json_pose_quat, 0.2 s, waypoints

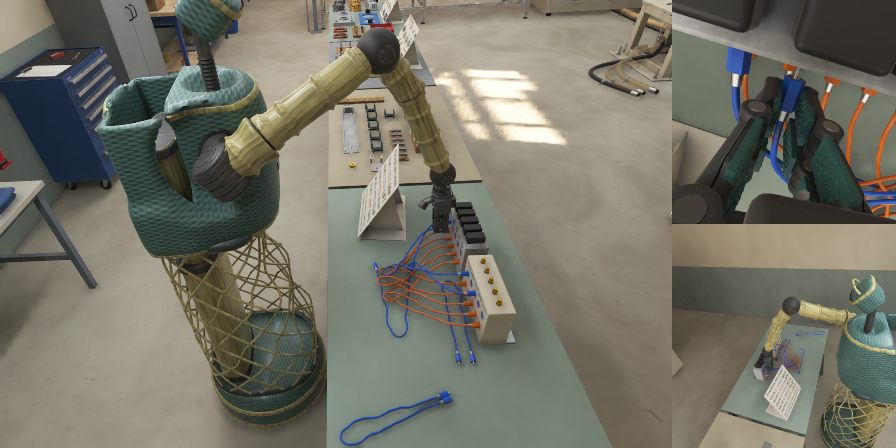R 756 -58 112, 7 -2 -100, -9 -100 1, 13. Base. Camera 307 -1196 1141, 4 76 -65, 99 -10 -5
{"arm": {"position": [0.756, -0.058, 0.112], "rotation": [0.006, 0.998, -0.043, 0.035], "gripper": 0.013}, "base": [0.000, 0.000, 0.000]}

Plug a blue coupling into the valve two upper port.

{"arm": {"position": [0.761, -0.059, 0.112], "gripper": 0.007}}
